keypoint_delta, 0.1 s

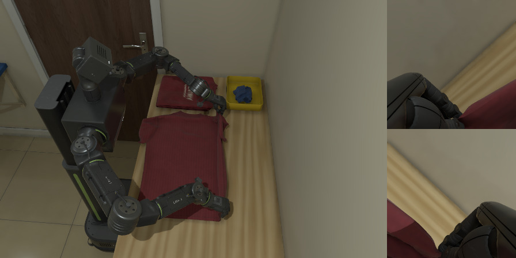R 129 1177 564, 16 99 -1, 98 -16 -8, 0, tips 11 37 104, 18 41 105, 3 42 106, -11 38 102, -24 39 92. L 150 1140 1093, 16 99 -1, -98 16 7, 0, tips 13 -34 105, 18 -45 106, 3 -40 106, -10 -38 102, -24 -40 92. Base. Camera 1265, 0 76 65, 100 -1 0

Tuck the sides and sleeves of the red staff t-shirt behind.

R473500502507499500507498500t508539472i496476486m502485492r500500500l500500500 L459500503506499500506498500t507459471i497526486m502512492r500500500l500500500 B500500500
